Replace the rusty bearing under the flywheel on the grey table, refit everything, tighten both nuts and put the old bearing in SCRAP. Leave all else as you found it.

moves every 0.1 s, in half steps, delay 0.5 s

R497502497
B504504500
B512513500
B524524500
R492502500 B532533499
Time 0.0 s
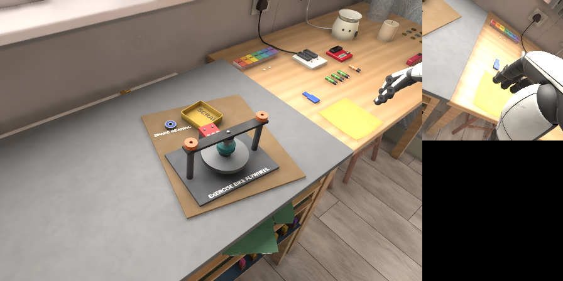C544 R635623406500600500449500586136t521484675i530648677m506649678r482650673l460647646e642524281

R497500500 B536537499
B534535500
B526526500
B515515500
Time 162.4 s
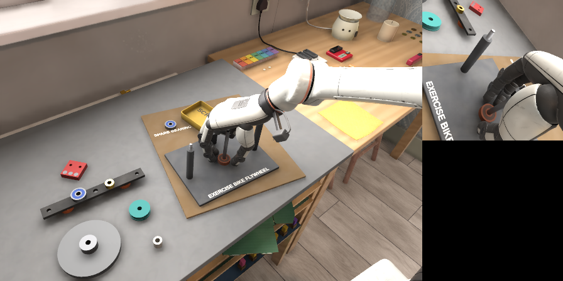C544 R520650388500600500405500532032t522540676i534593678m509594678r486557594l470555585e610546303

Ri500501500m500496500
Rm500495500
Rt500508498i499496499m500498498r500500499l500500499
Rt501520495i499490497m500493496r500500496l500500496
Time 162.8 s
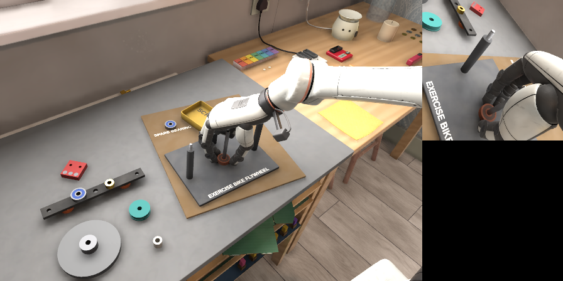C544 R520650388500600500405500532028t522540677i534589678m509589678r486557594l470555585e610546303

Rt502522494i498488497m500492496l501500496
Rt502524493i498488497m500489496r500500496l501501496
Rt502525492i498487496m499488495r500500496l501501496
Rt503526492i498486496m499487495r500500496
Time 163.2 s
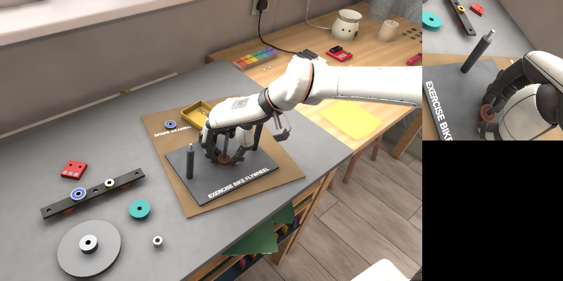C544 R520650388500600500405500532027t522540676i534589678m509586678r486557594l470555585e610546303

Rr500501496l501501497
R498498496m500488495r500501496l500501497
R498490496
R500480497r499501496l500501497
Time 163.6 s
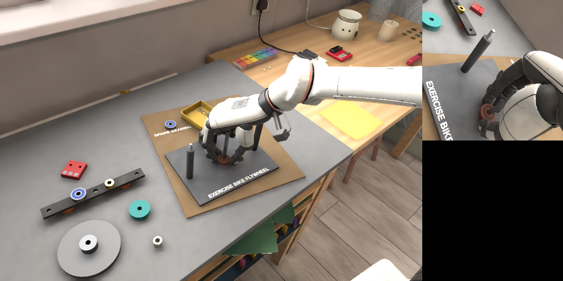C544 R520650388500600500405500532023t521543676i534587678m509586677r486557588l470556580e610546303

R498468496500502500500t503530490i497485495m499486494l500501497
R498458496t503534488i497483494m499484493r499501497
R498442496t504537486i497481493m499483492r500502498l500501498
R498426496
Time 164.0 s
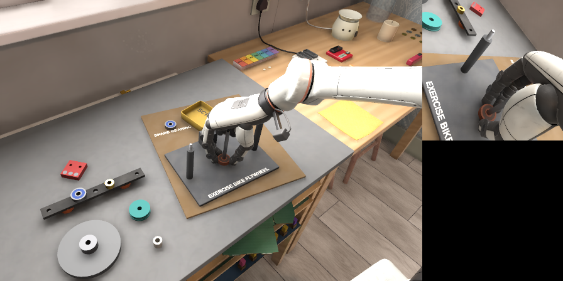C544 R520650388500600500405500532022t521543676i534587678m509585677r486557584l470558576e610546303

R498422496r500502499
R498422496r499502499
R497422497
R494426495
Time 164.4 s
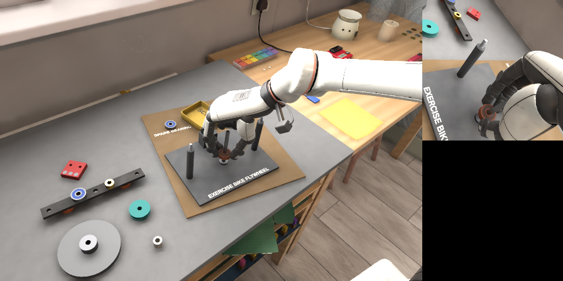C544 R520641388500600500406500533022t521543676i534587678m508585677r486559580l469559573e612545300

R481444497500502500500
R464472497500506497500
R441506500500510497500
R419528500500514500500
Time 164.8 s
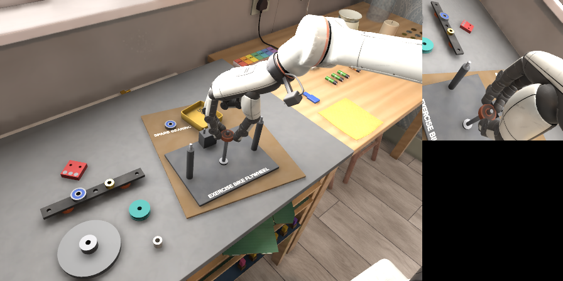C544 R520624388500600500406500533021t522543676i534587678m508585677r485561579l469559572e614545297

R405540500500518500500
R400540500501518501500i496480493
R398542499501518501500
R400542500503520503500
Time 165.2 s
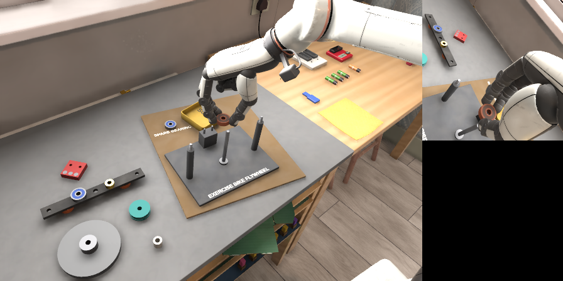C544 R512617388501600500407501537021t522544676i534587678m508585677r485561579l469559572e612545300

R397544501503520503500
R397544501500518503500
R398542499500518503500
R398542499503518503500
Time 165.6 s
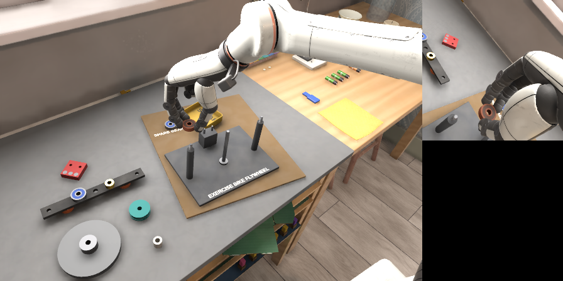C544 R492625389502600499413502549021t522544676i534587678m508585677r485561579l469559572e600547309

R400542500503518503500
R401544502503518503500
R415550501503516503500
R433556499501512501500
